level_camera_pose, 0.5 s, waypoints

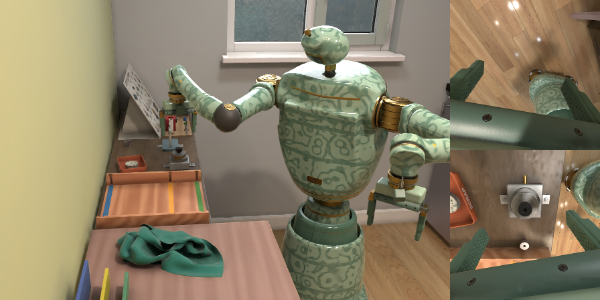R -167 630 1710, 0 100 1, 94 0 35, 110. L 441 639 1047, 0 100 0, -81 0 58, 110. Camera 779, 1 38 92, 100 -2 0
R458658678500600501594500535110 L610660512500600500419500558110

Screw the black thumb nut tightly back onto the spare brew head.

done
